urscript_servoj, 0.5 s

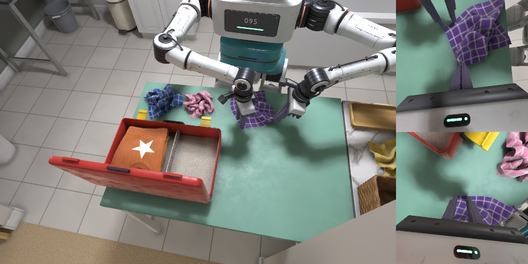R joints 95 7 -99 93 -85 82 -36, 403 32 32, 0 0 -100, -86 -51 0, 28. L joints 94 65 -100 128 95 -67 -22, 361 177 39, 3 -31 -95, -99 -11 0, 2. Torso joints 284. Base. Camera 979 109 932, -46 -23 -86, -29 95 -9
servoj([1.6604, 0.1290, -1.7234, 1.6295, -1.4866, 1.4283, -0.6198]) # right
rq_move(199) # right
servoj([1.6482, 1.1348, -1.7471, 2.2327, 1.6541, -1.1710, -0.3900]) # left
rq_move(251) # left
set_torso([0.284])
set_base([0.000, 0.000, 0.0000])

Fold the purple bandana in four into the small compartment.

servoj([1.6510, 0.1312, -1.7320, 1.6301, -1.4964, 1.4190, -0.5946]) # right
rq_move(255) # left
set_base([0.000, 0.000, -0.0002])
